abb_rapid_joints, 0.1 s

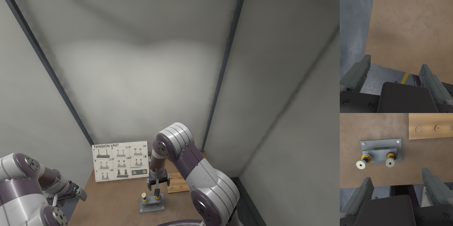R joints -29 26 24 113 0 17 29, 353 -27 239, -1 0 -100, 0 -100 0, 94. L joints 37 34 22 96 0 28 -37, 385 430 235, -1 0 -100, 0 -100 0, 94. Torso joints 890. Base. Camera 38 -15 965, 80 -19 -56, -23 -97 0
T_ROB_R: MoveAbsJ [-29.0,26.1,23.5,112.9,-0.1,17.5,29.1], vmax, fine, tool0;
T_ROB_R: g_MoveTo 94.0;
T_ROB_L: MoveAbsJ [36.9,34.0,22.0,96.0,0.0,28.0,-36.9], vmax, fine, tool0;
T_ROB_L: g_MoveTo 94.0;
Set_torso [890.3];
Set_base [0.0,0.0,0.0];

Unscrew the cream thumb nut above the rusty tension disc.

T_ROB_R: MoveAbsJ [-29.1,25.4,23.8,113.8,-0.2,16.8,29.3], vmax, fine, tool0;
T_ROB_L: MoveAbsJ [37.1,33.2,22.3,97.0,0.2,27.4,-37.2], vmax, fine, tool0;
Set_base [21.2,8.3,0.0];
